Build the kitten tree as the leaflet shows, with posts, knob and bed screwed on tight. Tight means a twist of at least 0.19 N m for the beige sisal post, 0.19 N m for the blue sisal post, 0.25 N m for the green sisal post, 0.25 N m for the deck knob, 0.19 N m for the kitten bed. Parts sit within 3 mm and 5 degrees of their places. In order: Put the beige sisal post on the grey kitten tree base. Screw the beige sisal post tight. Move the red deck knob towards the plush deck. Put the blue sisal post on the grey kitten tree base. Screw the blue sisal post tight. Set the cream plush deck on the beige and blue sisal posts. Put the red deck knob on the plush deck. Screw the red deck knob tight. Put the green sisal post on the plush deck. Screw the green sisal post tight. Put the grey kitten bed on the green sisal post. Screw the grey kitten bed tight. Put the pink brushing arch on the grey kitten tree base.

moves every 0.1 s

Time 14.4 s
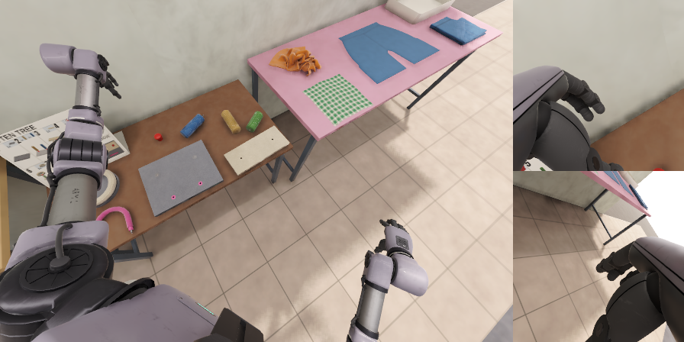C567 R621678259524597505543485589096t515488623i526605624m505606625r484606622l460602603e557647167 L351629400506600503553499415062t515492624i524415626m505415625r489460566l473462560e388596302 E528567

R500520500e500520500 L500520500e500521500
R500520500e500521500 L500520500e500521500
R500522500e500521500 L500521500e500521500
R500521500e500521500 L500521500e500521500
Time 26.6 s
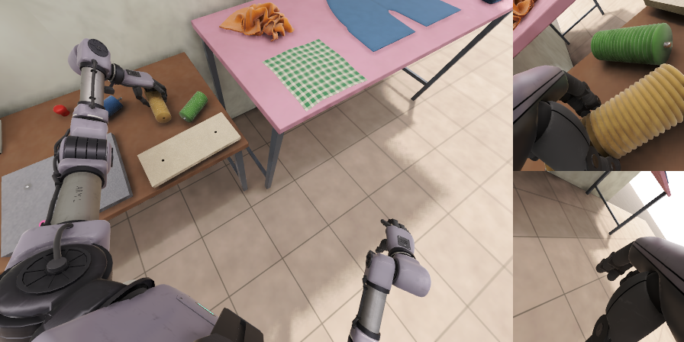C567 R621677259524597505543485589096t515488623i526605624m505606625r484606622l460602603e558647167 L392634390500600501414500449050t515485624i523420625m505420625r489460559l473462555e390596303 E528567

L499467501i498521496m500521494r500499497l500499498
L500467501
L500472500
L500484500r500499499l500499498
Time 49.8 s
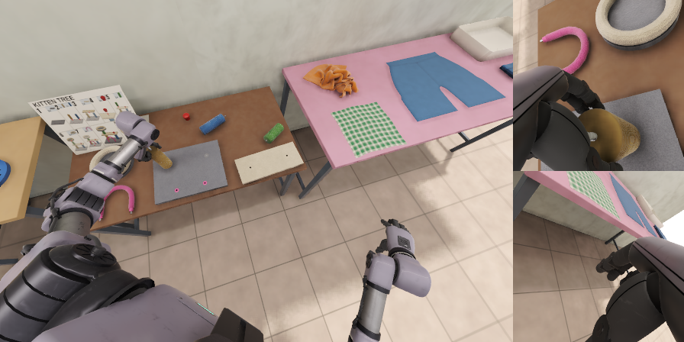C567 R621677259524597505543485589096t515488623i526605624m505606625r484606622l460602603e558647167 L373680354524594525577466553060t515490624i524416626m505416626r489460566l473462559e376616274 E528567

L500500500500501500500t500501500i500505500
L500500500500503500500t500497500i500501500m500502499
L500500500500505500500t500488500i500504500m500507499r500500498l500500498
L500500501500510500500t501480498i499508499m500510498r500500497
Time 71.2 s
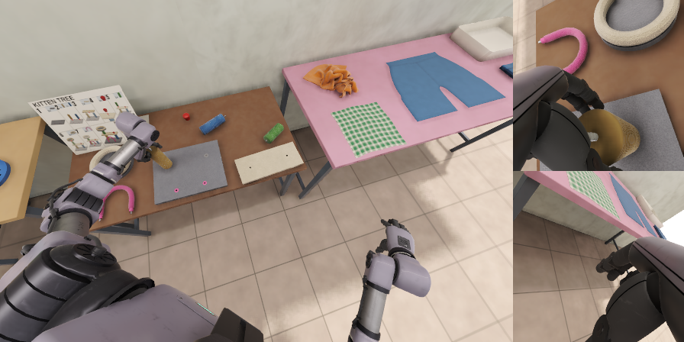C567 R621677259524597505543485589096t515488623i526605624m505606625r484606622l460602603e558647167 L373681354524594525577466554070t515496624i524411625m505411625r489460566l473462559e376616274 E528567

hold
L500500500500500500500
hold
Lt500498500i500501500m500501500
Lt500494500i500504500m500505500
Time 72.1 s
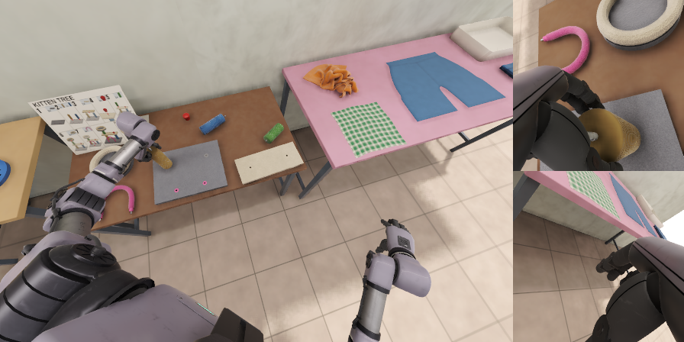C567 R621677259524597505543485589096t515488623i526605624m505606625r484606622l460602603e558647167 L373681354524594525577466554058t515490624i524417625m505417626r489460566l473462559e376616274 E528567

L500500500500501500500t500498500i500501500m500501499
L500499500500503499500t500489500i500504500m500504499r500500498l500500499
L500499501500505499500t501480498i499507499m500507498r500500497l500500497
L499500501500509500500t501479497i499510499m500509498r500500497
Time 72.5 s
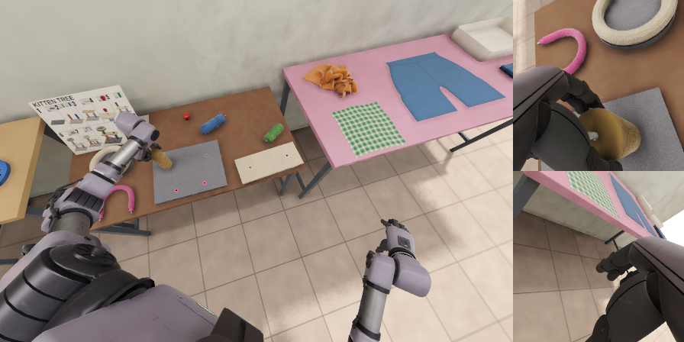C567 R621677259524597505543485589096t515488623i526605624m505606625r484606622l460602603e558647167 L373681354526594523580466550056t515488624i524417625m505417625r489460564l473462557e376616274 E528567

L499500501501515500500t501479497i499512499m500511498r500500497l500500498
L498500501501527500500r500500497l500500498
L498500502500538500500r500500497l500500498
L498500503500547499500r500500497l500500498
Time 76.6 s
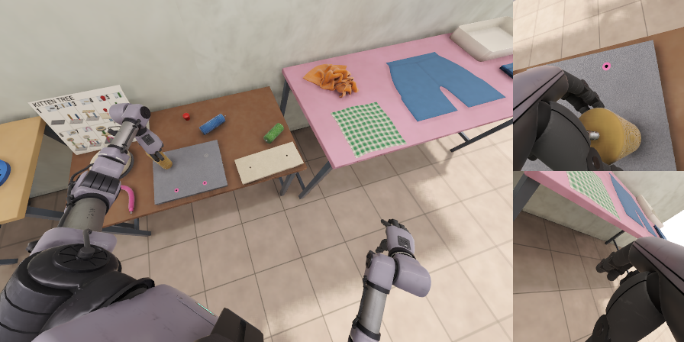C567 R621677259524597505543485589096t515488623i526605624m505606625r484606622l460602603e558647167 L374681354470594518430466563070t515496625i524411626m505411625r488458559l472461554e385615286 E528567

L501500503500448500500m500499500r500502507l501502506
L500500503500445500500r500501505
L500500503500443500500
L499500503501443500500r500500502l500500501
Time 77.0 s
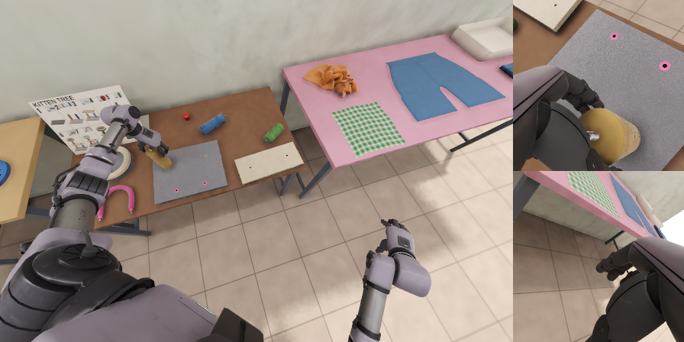C567 R621677259524597505543485589096t515488623i526605624m505606625r484606622l460602603e558647167 L373681355466593489407465491070t515496624i524411626m505411625r489460565l473462559e380611284 E528567

L498500503501443500500l500500501
L498500503501444499500
L498500503501444499500
L497501502501443500500
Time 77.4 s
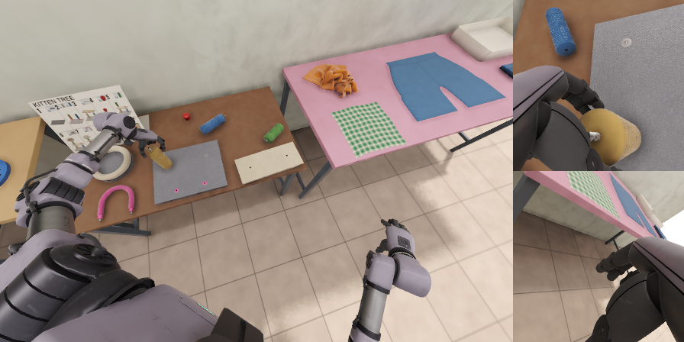C567 R621677259524597505543485589096t515488623i526605624m505606625r484606622l460602603e558647167 L373681355485593468445465424070t515496624i524411626m505411625r489460566l473462559e370605277 E528567

L497501500501445500500
L497500500501446500500
L497500499501447500500
L497501499500445499500
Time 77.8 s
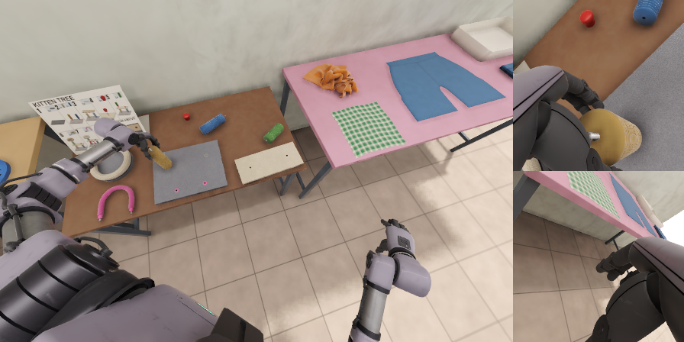C567 R621677259524597505543485589096t515488623i526605624m505606625r484606622l460602603e558647167 L373681355512594467516466407070t515496624i524411626m505411625r489460566l473462559e364598271 E528567

L498501498500444499500
L498501497500443500500
L498500497500442500500
L499500497500443500500
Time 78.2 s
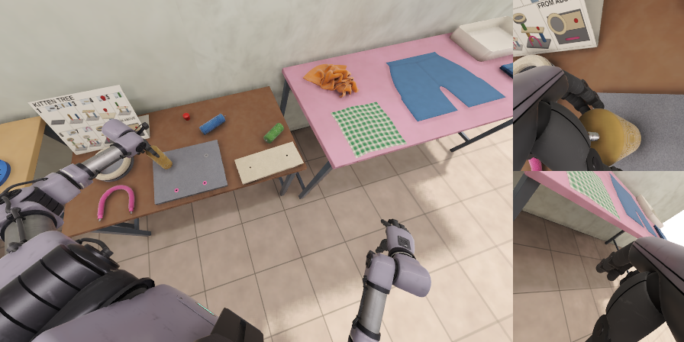C567 R621677259524597505543485589096t515488623i526605624m505606625r484606622l460602603e558647167 L372681355533594487579465450070t515496624i524411626m505411625r489460566l473462559e364600269 E528567

L500500497500442500500
L501500497500443500500
L501500497500443500500
L502500497499447500500
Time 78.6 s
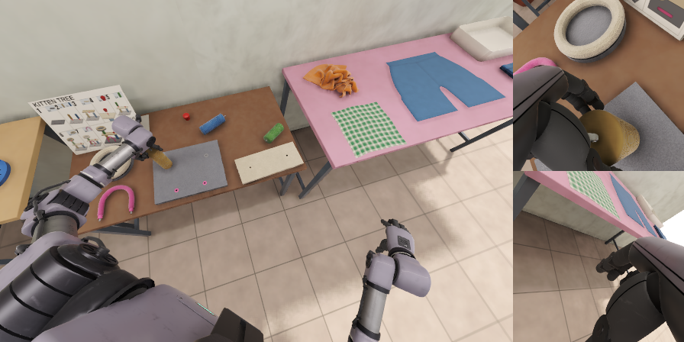C567 R621677259524597505543485589096t515488623i526605624m505606625r484606622l460602603e558647167 L372681354531593517590465526070t515496624i524411626m505411625r489460566l473462559e370611271 E528567

L502501497499458500500
L502501498499472500500
L501500499499488500500
hold
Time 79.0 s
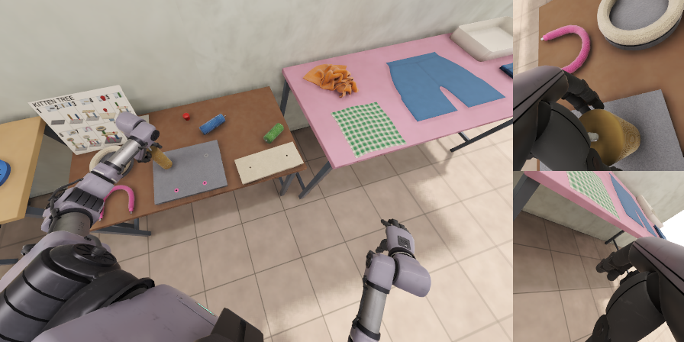C567 R621677259524597505543485589096t515488623i526605624m505606625r484606622l460602603e558647167 L373681354524594526576466555070t515496624i524411626m505411625r489460566l473462559e376616274 E528567

hold
L501500500500500500500
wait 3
Lt500498500i500501500m500501500
Lt500494500i500504500m500505500
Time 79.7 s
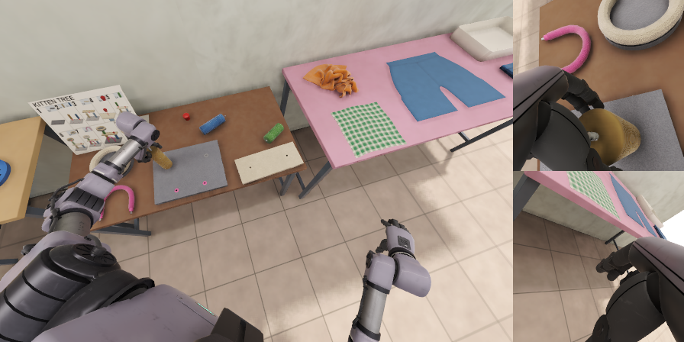C567 R621677259524597505543485589096t515488623i526605624m505606625r484606622l460602603e558647167 L373681354524594526576466555069t515495624i524411625m505411625r489460566l473462559e376616274 E528567

L500500500500501500500i500505500
Lt500495500i500505500m500505500
L499500500500501500500t500499500i500505500m500505500
L499500500500501500500i500505500m500505500
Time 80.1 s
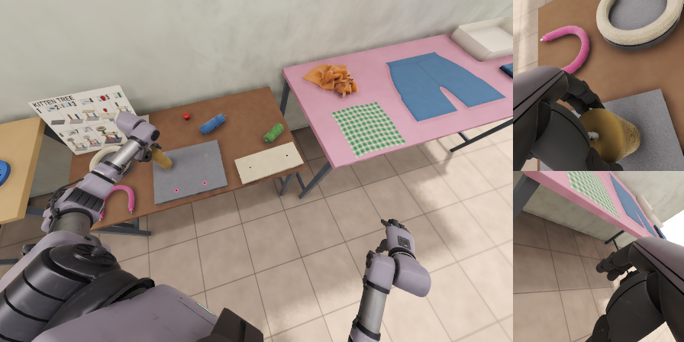C567 R621677259524597505543485589096t515488623i526605624m505606625r484606622l460602603e558647167 L373681354524594525577466554059t515491624i524417625m505417625r489460566l473462559e376616274 E528567

L500500500500501500500i500501500m500499500
L500500501500502500500t501484499i500505500m500505499r500500499l500500499
L500500501500503500500t502468495i499513499m500513497r500500497l500500497
L500500500500505500500t503458490i498520497m500520495
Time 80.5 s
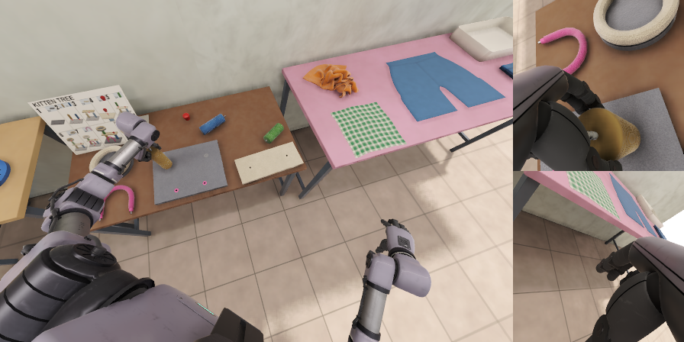C567 R621677259524597505543485589096t515488623i526605624m505606625r484606622l460602603e558647167 L373681354525594524579466551054t515487624i524418626m505418625r489460564l473462557e376616274 E528567

L499500500500510500500t503461490r500500497l500500498
L498500501500517499500t503461489i498523496m500522494r500500497l500500498
L497500501501529499500l500500498
L497500502501540499500r500500497l500500498
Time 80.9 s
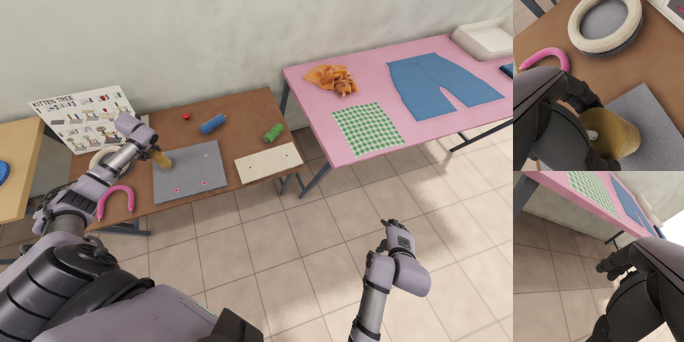C567 R621677259524597505543485589096t515488623i526605624m505606625r484606622l460602603e558647167 L373681354531594514592467522054t514487624i524418625m505418625r489460561l473462555e373614272 E528567

L498500503500550499500
L498500504500556498500t505461489r500499497l500499498
L499500504500559498500
L500500504500559498500
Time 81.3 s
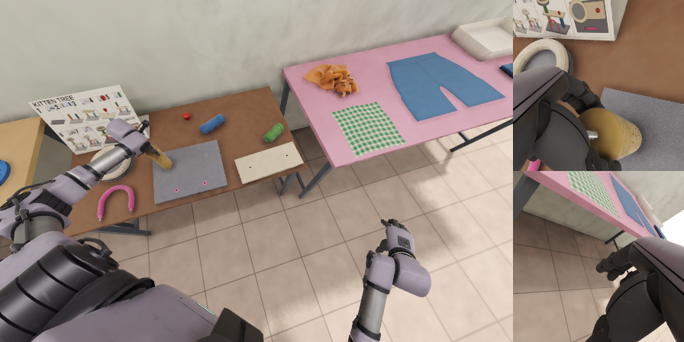C567 R621677259524597505543485589096t515488623i526605624m505606625r484606622l460602603e558647167 L373681355531594486578467448054t515487624i524418625m505418625r488459557l473461553e365604269 E528567

L501500504500559498500i498522496r500499498l500499498
L501500503500557498500
L502500503499556498500
L502500502499554499500
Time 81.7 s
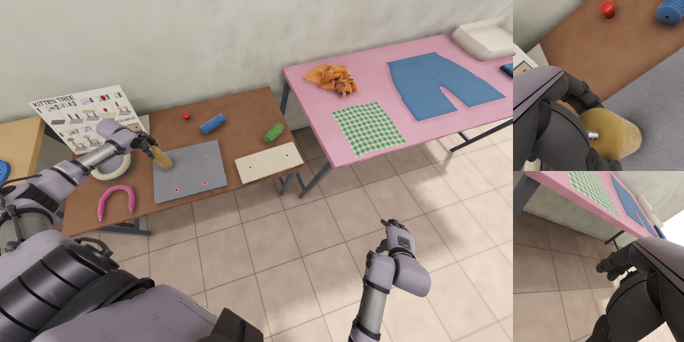C567 R621677259524597505543485589096t515488623i526605624m505606625r484606622l460602603e558647167 L373681355511594468514466407054t515488624i524419625m505418625r488458556l472461551e363598270 E528567

L503500502499555499500
L503499501498554499500
L504499500498555499500
L504499499498558500500
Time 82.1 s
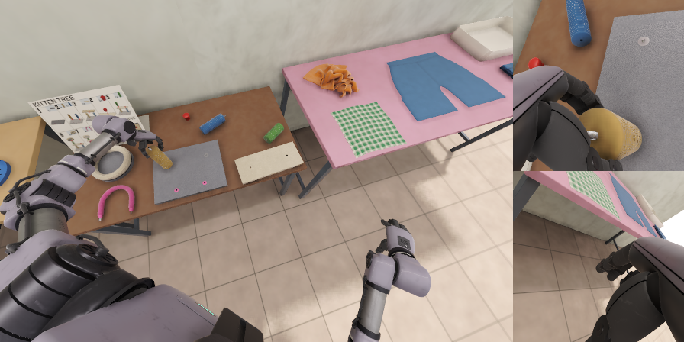C567 R621677259524597505543485589096t515488623i526605624m505606625r484606622l460602603e558647167 L373681355484594470442467425054t516488624i524419625m505419625r488458556l472461551e367602275 E528567

L504499498498559500500
L503499497498561501500
L503499496498559501500
L502500496499561501500
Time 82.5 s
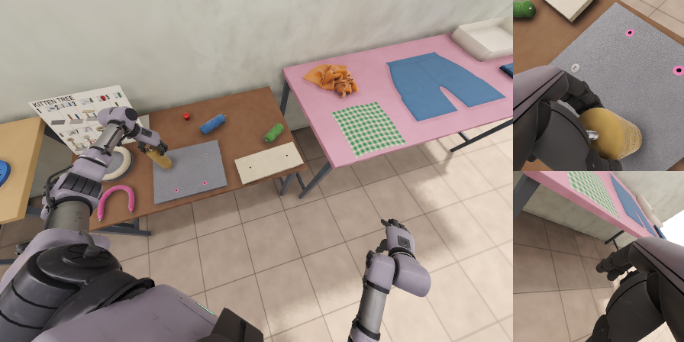C567 R621677259524597505543485589096t515488623i526605624m505606625r484606622l460602603e558647167 L373681355467594494406467497054t515487624i524419625m505418625r488458556l472461551e377610282 E528567

L501499496499554501500
L501499497499543502500
L501499497499533502500
L501499498499524502500
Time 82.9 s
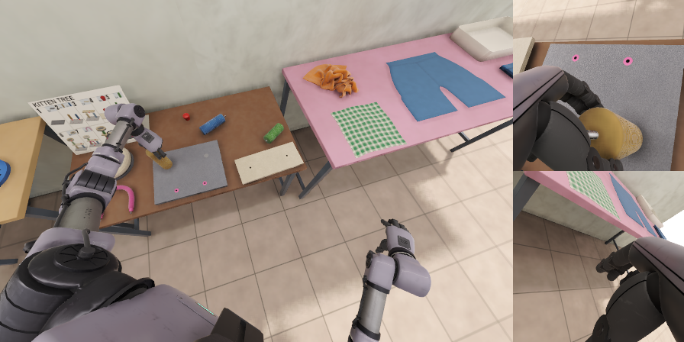C567 R621677259524597505543485589096t515488623i526605624m505606625r484606622l460602603e558647167 L373681354470594513420467550054t517487624i524419625m505419625r488458556l472461551e384613286 E528567

L500499499500519502500
L500499499500514502500
L500499499500509503500t500460489r500499500l500499500
hold
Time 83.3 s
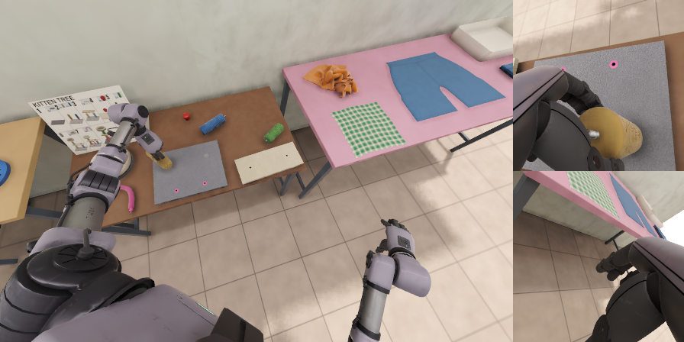C567 R621677259524597505543485589096t515488623i526605624m505606625r484606622l460602603e558647167 L374681354472594518430467563054t518487624i524418625m505419625r488458556l472460551e385614287 E528567

hold
L499499499500508502500
L499499499501514502500
L499499499501515502500t499460489
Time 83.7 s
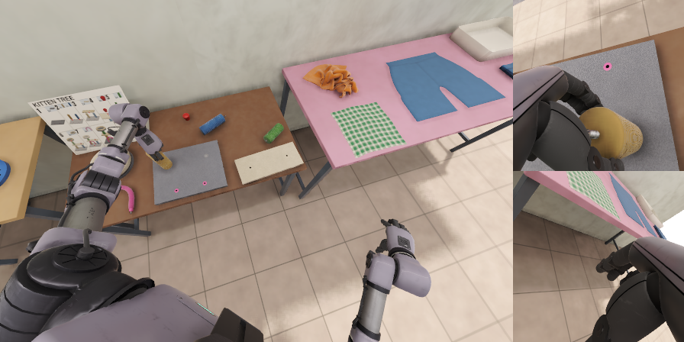C567 R621677259524597505543485589096t515488623i526605624m505606625r484606622l460602603e558647167 L374681354474594521437467571053t518487624i524418625m505419625r488457556l472460551e386615287 E528567

L499499499501513502500
L498499499501509502500
hold
Lt497461489m500519495
hold
Lt497470494i499517498m500514497
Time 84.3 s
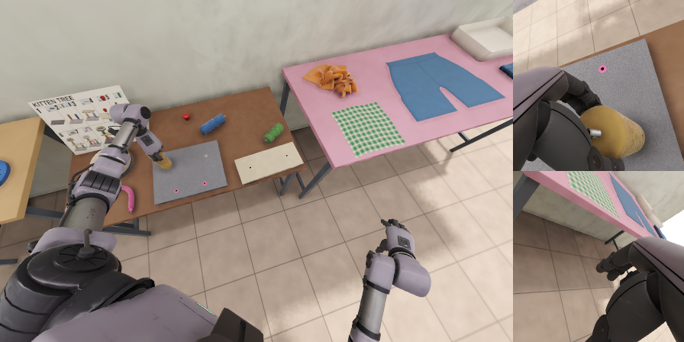C567 R621677259524597505543485589096t515488623i526605624m505606625r484606622l460602603e558647167 L374681354477595523443468576053t518487624i524418625m505420625r488457556l472460551e386615287 E528567

Lt499489499i500506500m500505499
Lt500501500i500499500m500499500
hold
Lm500499500
L498500500500501502500t501500500i500499500m500499500
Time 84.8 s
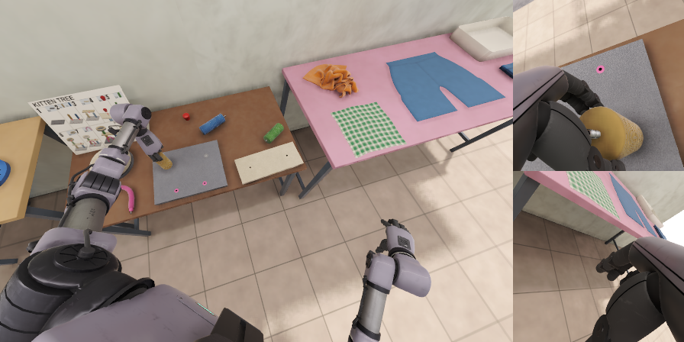C567 R621677259524597505543485589096t515488623i526605624m505606625r484606622l460602603e558647167 L374681354476594524445466576058t518489624i524416625m505418625r488457556l472460551e385615286 E528567

L499500500t500502500i500498500m500498500
Lt499507500i501494500m500494500r500501503l500501502
Lt498509500i501491500m500489500r500501505l500501504
Lt498507500i501493500r500501505l500501504
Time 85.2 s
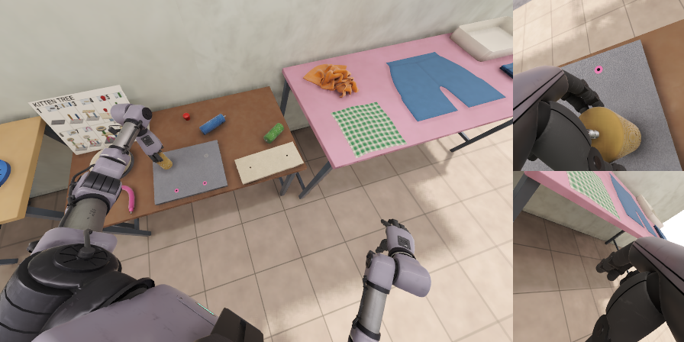C567 R621677259524597505543485589096t515488623i526605624m505606625r484606622l460602603e558647167 L373681354475594524445466577070t517495624i524409625m505411625r488458559l472461553e386616286 E528567

Lt498503500i500498500m500497500r500501505l500501505
Li500502500m500501500r500501505
Lt499499500m500502500r500501504l500501503
Ll500501502
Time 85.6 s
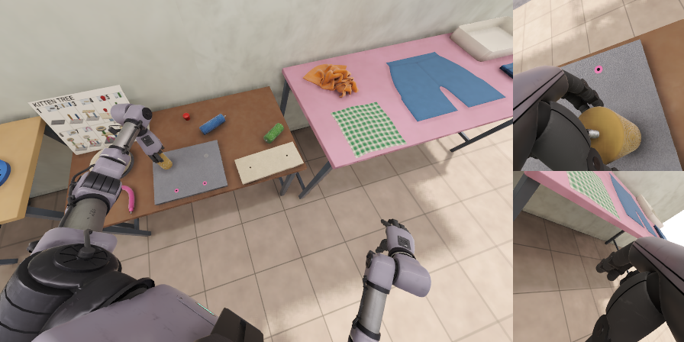C567 R621677259524597505543485589096t515488623i526605624m505606625r484606622l460602603e558647167 L373681354475594524445466577075t515498624i525408625m505408625r489459565l473462558e386616286 E528567

hold
hold
L500500499t500496500i500504500m500503500
Lt500495500i500505500m500505500
Lt500495500i500505500m500505500
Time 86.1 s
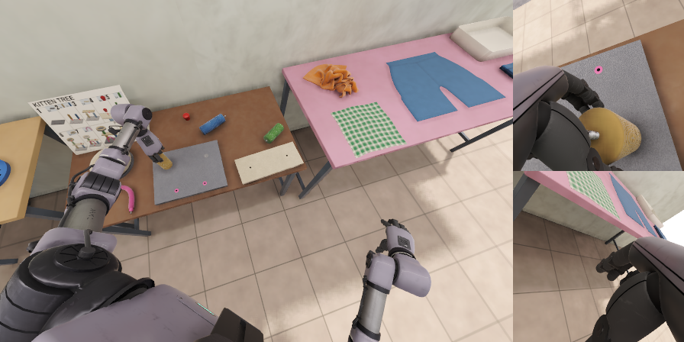C567 R621677259524597505543485589096t515488623i526605624m505606625r484606622l460602603e558647167 L373681354475594524445466577068t515495624i524412625m505411625r489460566l473462559e385616286 E528567

L500499499t500495500i500505500m500505500
Lt500495500i500505500m500505500
L500500500t500495500i500505500m500505500
Lt500501500i500501500m500505500
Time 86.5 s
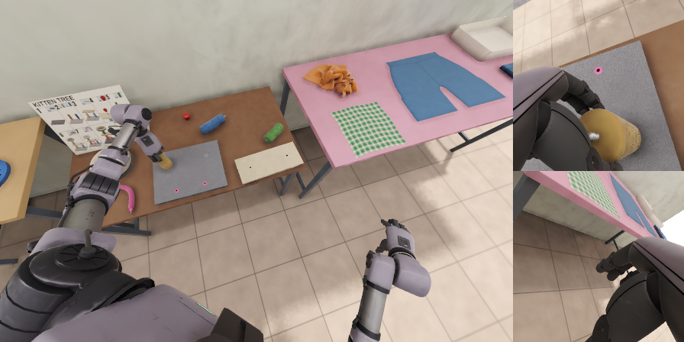C567 R621677259524597505543485589096t515488623i526605624m505606625r484606622l460602603e558647167 L373681354475594524445466577059t515490624i524417625m505417625r489460566l473462559e385615286 E528567

L500500500500501500500t500492500i500504500m500503499
Lt501476497i499511499m500510498r500500498l500500498
Lt502462492i499518498m500516496r500500497
L500500500500501500500t503460490i498520497m500519495l500500497
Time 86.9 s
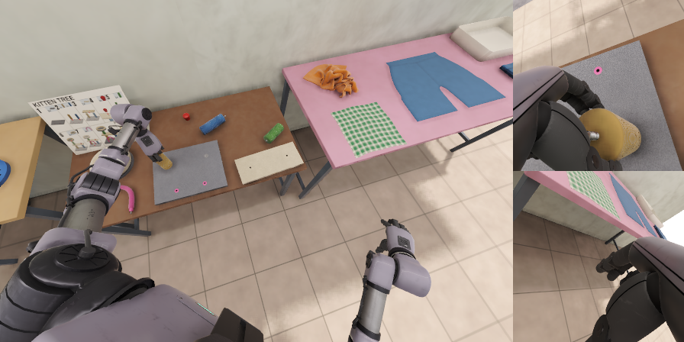C567 R621677259524597505543485589096t515488623i526605624m505606625r484606622l460602603e558647167 L373681354475594524446466577055t515487624i524417625m505418625r489460564l473462558e385615286 E528567

Lt503460488i498523496m500521494r500500497
L501500499501502501500t503461489r500500497l500500498
L501501499501504501500l500500498
L500501499501507501500r500499497l500500498
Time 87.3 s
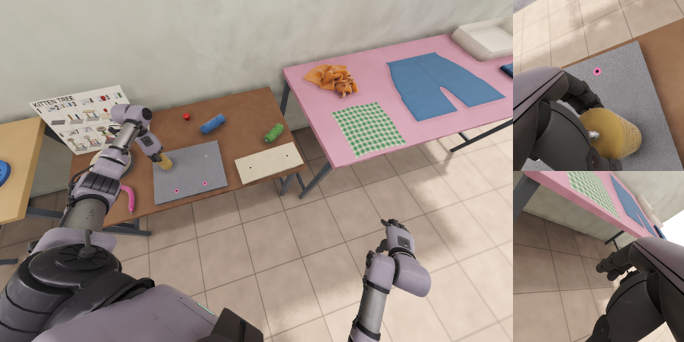C567 R621677259524597505543485589096t515488623i526605624m505606625r484606622l460602603e558647167 L373681354476594524448467579054t516487624i524418625m505418625r489460560l473462555e386616286 E528567

L500500499501509501500
L500500499501510501500r500499497l500499498
L499501499501508501500
L499501499501505502500t498461489m500520495r500499498l500499498
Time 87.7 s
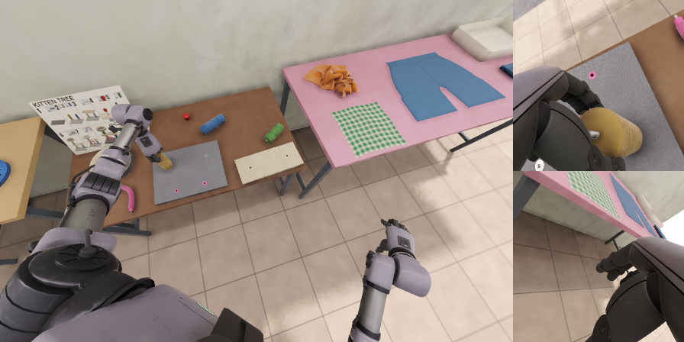C567 R621677259524597505543485589096t515488623i526605624m505606625r484606622l460602603e558647167 L373681354480594526457467584053t519486624i524418625m505418625r488458557l473462553e386616286 E528567

L500501499501503502500
hold
Lt496461489r500499500l500499499
Lt498470493i499516498m500515497
Lt499490499i500505500m500505499
Lt501500500i500499500m500500501r500501500l500501501
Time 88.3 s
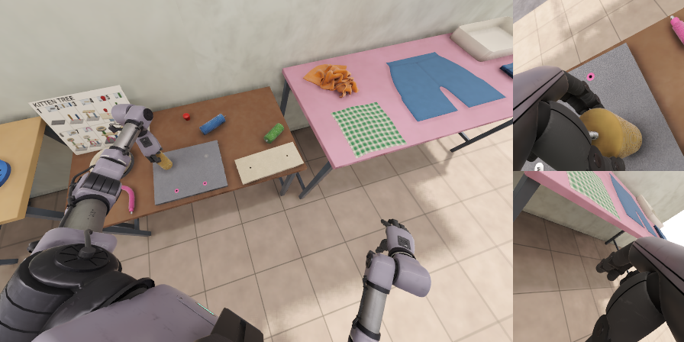C567 R621677259524597505543485589096t515488623i526605624m505606625r484606622l460602603e558647167 L373681354480594526458467585054t519487624i524418625m505418625r488457556l472460551e386616285 E528567

Lt500501500m500499500
Li500499500m500499500
Li500499500m500499500
Lt500501500i500497500m500497500
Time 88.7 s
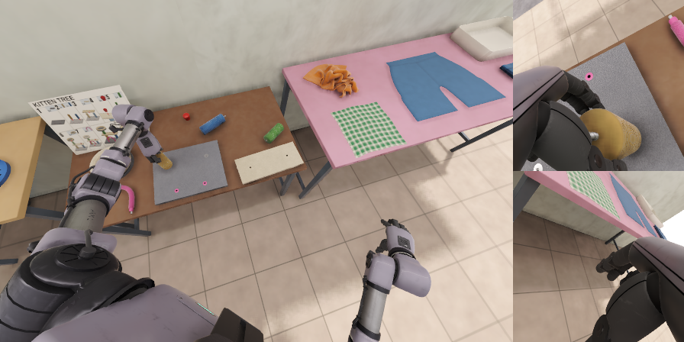C567 R621677259524597505543485589096t515488623i526605624m505606625r484606622l460602603e558647167 L373681354480594527459466585058t520490624i524417625m505417625r488458556l473461552e385616285 E528567

Lt498506500i501493500m500493500r500501503l500500502
Lt496510500i501491500m500490500r500501505l500501505
Lt496508500i501494500m500494500r500502506
Lt498503500i500499500m500498500r500501506l500501504
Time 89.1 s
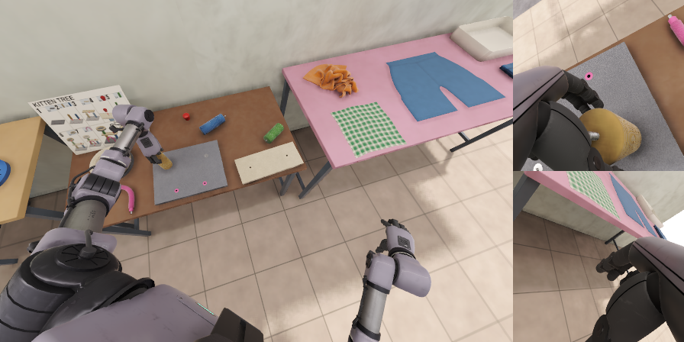C567 R621677259524597505543485589096t515488623i526605624m505606625r484606622l460602603e558647167 L373681354479594528459466585076t516498624i525408625m505407625r489459561l473462556e385616285 E528567

Lm500501500r500501505l500500503
Lr500500503
Lt499499500
hold
hold
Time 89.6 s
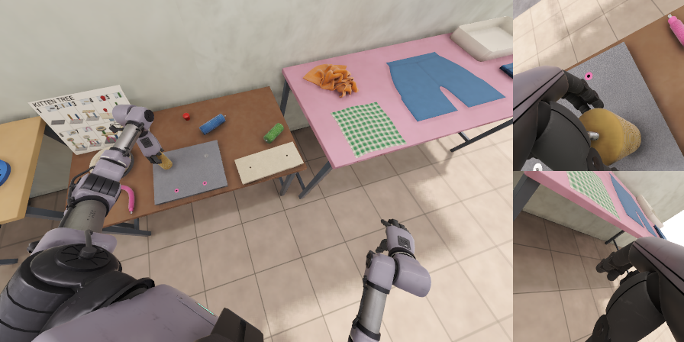C567 R621677259524597505543485589096t515488623i526605624m505606625r484606622l460602603e558647167 L373681354479594528459466585075t515498624i525409625m505408625r489460566l473462559e385616285 E528567

L500485500t500497500i500504500m500504500
L500470501t500495500i499505500m500505500
L498458506502497501500i500505500m500505500
L498454513505494501500t500499500i500501500m500501500
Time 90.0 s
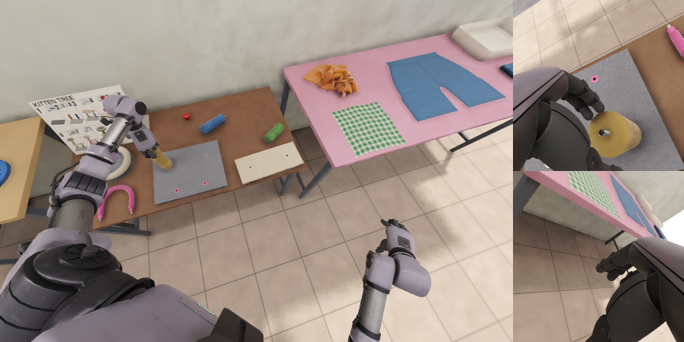C567 R621677259524597505543485589096t515488623i526605624m505606625r484606622l460602603e558647167 L373668355477593530457463583065t515494624i524414625m505413625r489460566l473462559e379611284 E528567

L498456523509488502500t500493500i500504500m500504500r500500499
L497461531512483502500t500491500i500505500m500504500r500500498l500500498
L497462534513480502500t500501500i500501500m500501500r500500501l500500501
L495461533514479502500t500503500i500498500l500500501
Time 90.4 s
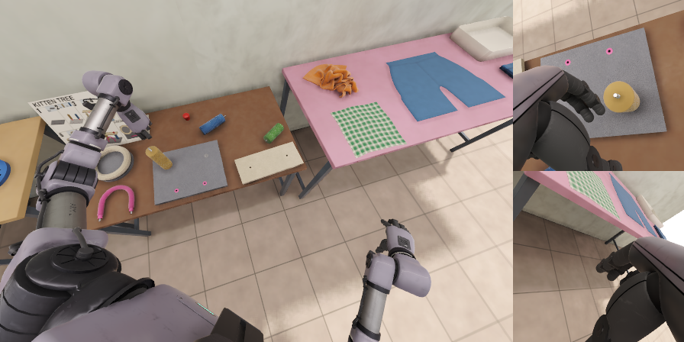C567 R621677259524597505543485589096t515488623i526605624m505606625r484606622l460602603e558647167 L371650369466586537440449562059t515490625i524417625m505416625r489460565l473462559e378603288 E528567

L495460531514479501500
L494458529514479500500
L493457528515478498500
L492456526515478497500
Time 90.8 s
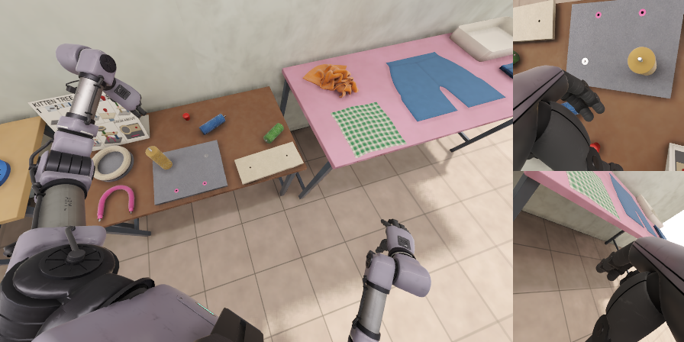C567 R621677259524597505543485589096t515488623i526605624m505606625r484606622l460602603e558647167 L368631381453578542424440527062t515492625i524415625m505415625r489460566l473462559e379598293 E528567

L491456523514479497500
L491456521514479496500
L491460517513481495500
L492465514511484495500
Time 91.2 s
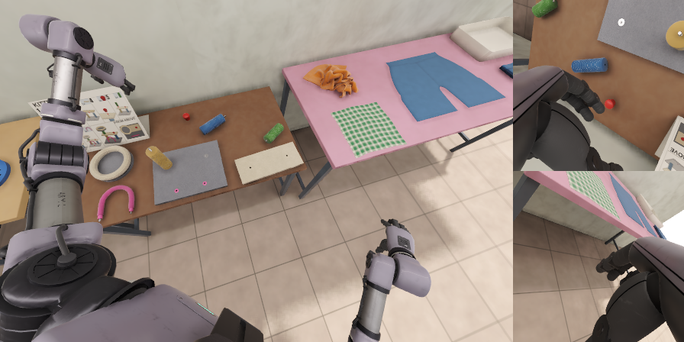C567 R621677259524597505543485589096t515488623i526605624m505606625r484606622l460602603e558647167 L364613389446574541418444492062t515492625i524415625m505415625r489460566l473462559e379592296 E528567

L493471510509487496500
L495477508507490497500
L497487504504495498500
hold
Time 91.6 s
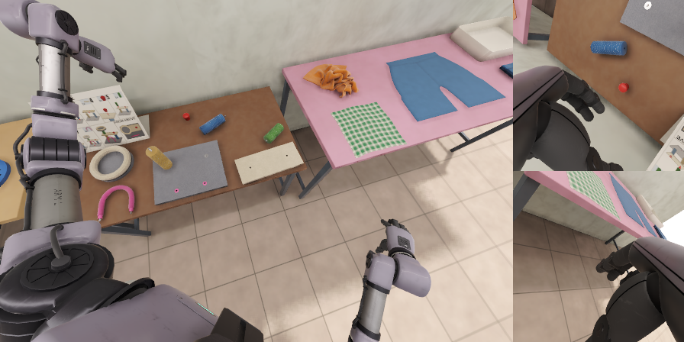C567 R621677259524597505543485589096t515488623i526605624m505606625r484606622l460602603e558647167 L362605392445573540417449478062t515492625i524415625m505415625r489460566l473462559e380589298 E528567

hold
hold
B499500499
B494505490
B483514473
